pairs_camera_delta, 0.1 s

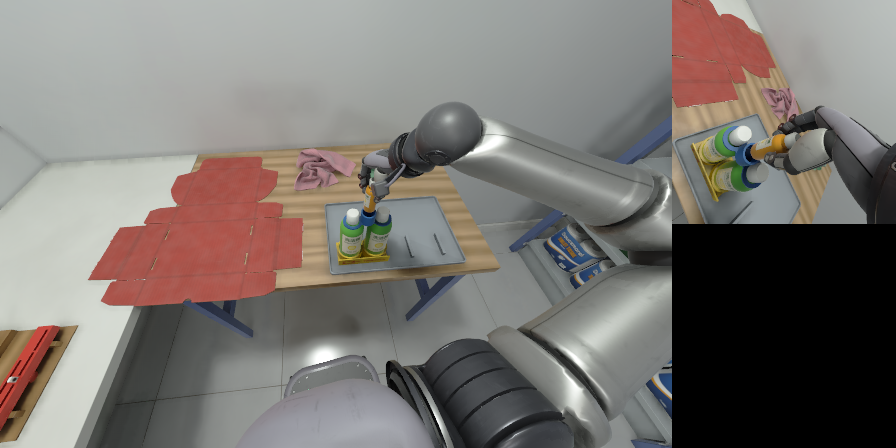R 73 -64 453, -1 60 80, -46 -71 53, 19, tips 13 22 105, 20 53 106, 6 53 105, -9 36 47. Base. Camera 573, 0 -59 -81

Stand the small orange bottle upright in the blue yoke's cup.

position x=+0 y=+4 z=+5 rotation rx=-0.9 ry=+0.0 rz=+0.0 grip=-15 thumb thumb_x=+1 thumb_y=+11 thumb_z=-2 index index_x=-1 index_y=-6 index_z=-2 middle middle_x=-1 middle_y=-5 middle_z=-2 ring ring_x=+0 ring_y=+0 ring_z=+0 | base forward=+0 left=+0 turn_left=+0.0
